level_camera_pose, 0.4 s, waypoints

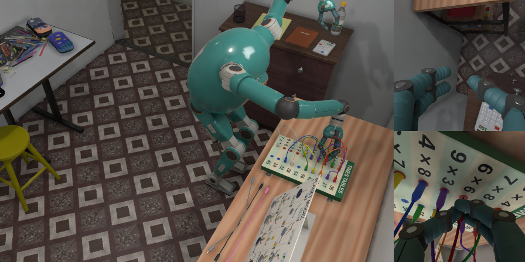R 600 1364 1160, -20 83 -52, 98 17 -10, 0, tips 0 -5 144, 12 2 144, -12 12 148. L 722 1115 1860, 30 86 -41, -81 46 38, 22, tips 0 20 145, 12 -19 146, -12 -19 147. Base. Camera 2193, 0 72 69, 100 0 0
R650841540480583448598517490000t500500500i500500500m500500500 L681779715530586459419546538022t500500500i500500500m500500500 B500500500

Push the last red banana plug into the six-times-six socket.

R650842540479584450598518490000t500506497i500498498m500486494 Lt500500501i500501500
